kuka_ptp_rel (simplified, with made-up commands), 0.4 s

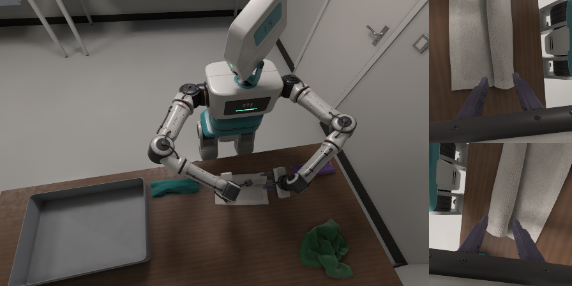R joints 98 31 -111 91 122 -81 -37, 387 -116 886, -42 13 -90, 91 1 -42, 53. L joints 101 23 -115 85 127 -78 -37, 405 80 886, -40 -14 -91, -91 -1 41, 53. Torso joints 347. Base. Camera 718 -305 1888, -49 15 -86, 19 98 6

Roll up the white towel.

R: PTP_REL {A1 4.98, A2 6.81, A3 -0.85, A4 16.34, A5 -11.06, A6 10.30, A7 9.95}
R: GRIP(65.9)
L: PTP_REL {A1 6.74, A2 4.97, A3 -2.94, A4 15.68, A5 -9.06, A6 12.12, A7 8.90}
L: GRIP(66.0)
